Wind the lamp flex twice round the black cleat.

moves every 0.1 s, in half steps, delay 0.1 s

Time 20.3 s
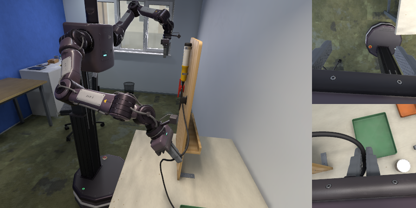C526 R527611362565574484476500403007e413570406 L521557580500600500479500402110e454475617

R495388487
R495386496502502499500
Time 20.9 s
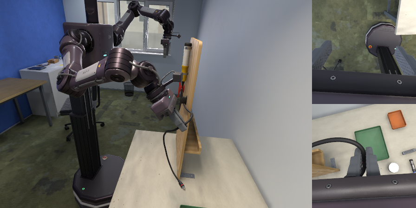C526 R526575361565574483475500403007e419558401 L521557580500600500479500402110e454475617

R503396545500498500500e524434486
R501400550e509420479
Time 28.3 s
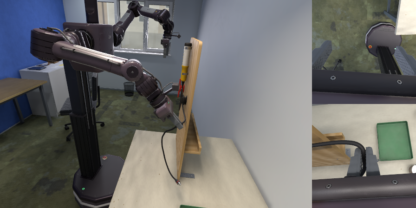C526 R529591388567574494491500400006e409523392 L521557579500600500479500402110e454475617

R503392537e510468506
R505398553e518466508
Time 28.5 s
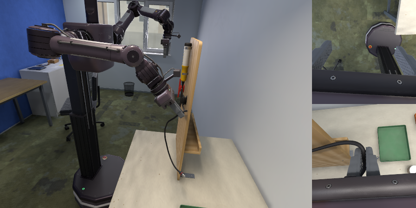C526 R529583390567574494491500400006e408520392 L521557579500600500479500402110e454475617

R505404564e522464510
R506414578
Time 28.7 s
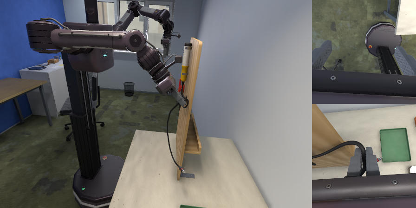C526 R530569397567574494491500400006e408517392 L521557579500600500479500402110e454475617

R506424589
R506438598
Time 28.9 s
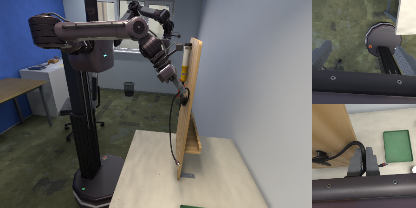C526 R531561406566574494491500400006e411513394 L521557580500600500479500402110e454475617

R509448603
R509464608e554464529
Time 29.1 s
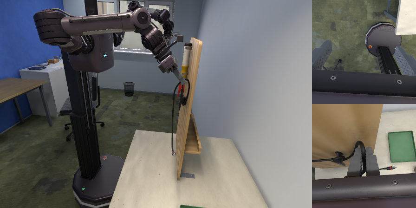C526 R532555416566575494491500400006e414510395 L521557580500600500479500402110e454475617

R507478612e554462533
R494496610
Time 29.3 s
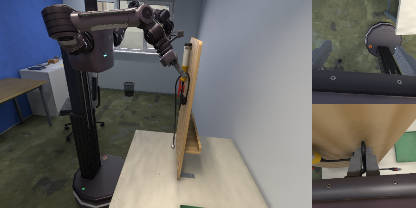C526 R533552425566575494491500400006e420506398 L521557579500600500479500402110e454475617

R482512608
R470534600
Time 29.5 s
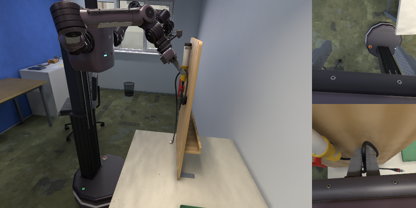C526 R533552437566575494491500400006e425503401 L521557580500600500479500402110e454475617

R469550590
R478568578e545508525
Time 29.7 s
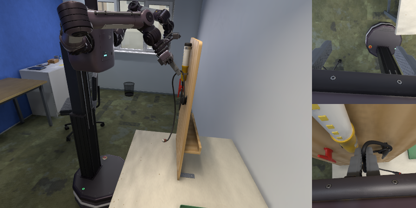C526 R531556448566575493490500400006e429502403 L521557580500600500479500402110e454475617

R492584565499496498500e548514527
R501596550493490500500e549528525
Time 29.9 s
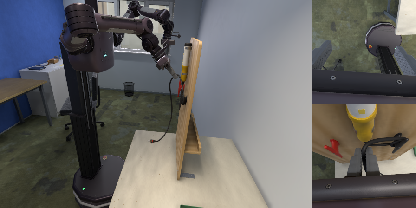C526 R529563456566574493490500400006e434503406 L521557579500600500479500402110e454475617

R506604531491486501500e543540519
R509608504496494500500e526546506
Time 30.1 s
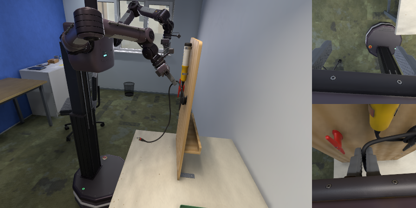C526 R529574461567574493493497400006e439506408 L521557579500600500479500402110e454475617

R510606481504502500500e514550496
R510600457507506500500
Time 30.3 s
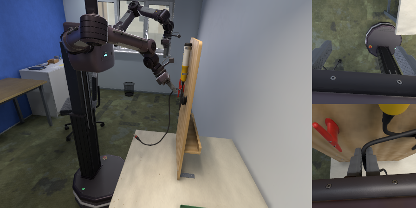C526 R531585462567574493495495400006e442510409 L521557580500600500479500402110e454475617

R508590435507506500500
R505576414
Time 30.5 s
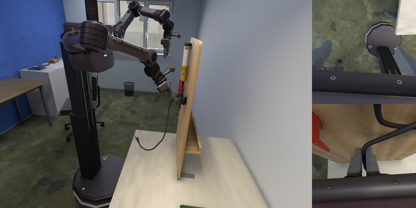C526 R533598457567574494492499400006e442515408 L521557580500600500479500402110e454475617

R504560399e468524472
R500536389
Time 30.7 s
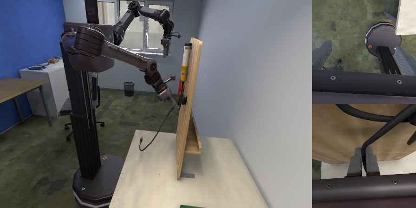C526 R534606448567574494491500400006e438520404 L521557580500600500479499402110e454475617

R496514389
R492498410
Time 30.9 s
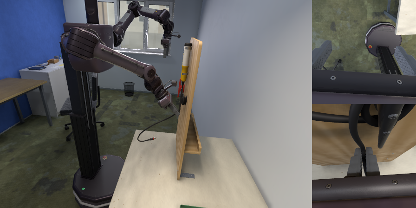C526 R534608436567574494492500400006e433521401 L521557580500600500479500402110e454476617

R492490438
R493496465
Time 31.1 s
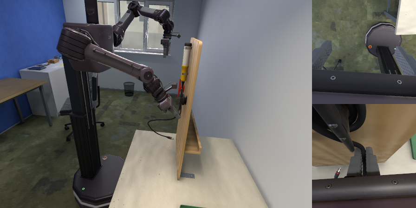C526 R534607428568573495492501400006e428522398 L520557580500600500479500402110e454476617

hold
hold
